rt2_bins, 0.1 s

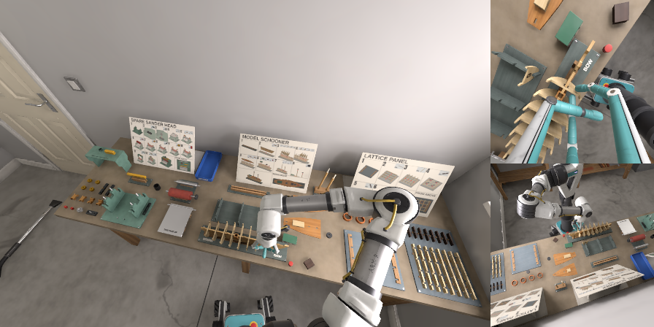R 375 -115 93, 5 -4 -100, -96 26 -6, 40, tips 0 53 154, 12 7 199, -11 7 200. Camera 111 -12 1030, 62 -3 -78, -6 -100 0

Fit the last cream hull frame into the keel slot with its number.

0 129 128 146 128 128 130 197 128 128 128 128 128 128 128 128 128
